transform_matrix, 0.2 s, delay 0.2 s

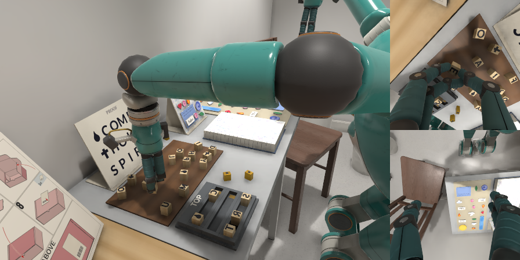R 328 -216 1043, 0 0 -100, 0 100 0, 126, tips 0 -75 146, 12 74 147, -12 74 147. L 515 471 847, 0 0 -100, 73 -68 0, 0, tips 0 13 146, 12 -16 148, -12 9 131. Base. Camera 195 842 1223, 43 -77 -47, -88 -47 -4
right matrix: -1.000 0.000 0.001 0.328 0.000 1.000 -0.002 -0.216 -0.001 -0.002 -1.000 1.043; gripper: 0.126; thumb: 0.000 -0.075 0.146; index: 0.012 0.074 0.147; middle: -0.012 0.074 0.147
left matrix: 0.679 0.734 -0.001 0.515 0.734 -0.679 0.003 0.471 0.002 -0.003 -1.000 0.847; gripper: 0.000; thumb: 0.000 0.013 0.146; index: 0.012 -0.016 0.148; middle: -0.012 0.009 0.131
base: 0.000 0.000 0.000

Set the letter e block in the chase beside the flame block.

left matrix: 0.986 0.165 0.010 0.474 0.165 -0.986 0.023 0.472 0.014 -0.021 -1.000 0.849; thumb: 0.000 0.006 0.142; index: 0.012 -0.010 0.146; middle: -0.012 0.011 0.130
